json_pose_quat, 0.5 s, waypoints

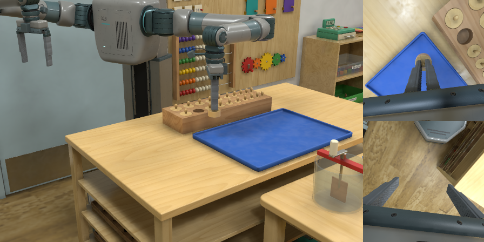R 511 -109 1017, 0 0 -100, 0 100 0, 128. L 355 620 891, 1 1 -100, -85 -53 -1, 10. Base. Camera 1788 1304 1432, -81 -47 -35, -50 87 -1
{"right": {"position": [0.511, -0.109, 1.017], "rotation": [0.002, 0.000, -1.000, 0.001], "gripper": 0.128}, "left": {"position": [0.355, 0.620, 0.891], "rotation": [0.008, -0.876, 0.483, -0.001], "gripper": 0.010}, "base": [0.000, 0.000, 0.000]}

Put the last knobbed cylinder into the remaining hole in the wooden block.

{"right": {"rotation": [0.001, 0.000, -1.000, 0.001]}, "left": {"position": [0.271, 0.511, 0.896], "rotation": [0.001, -0.876, 0.483, -0.001], "gripper": 0.000}}
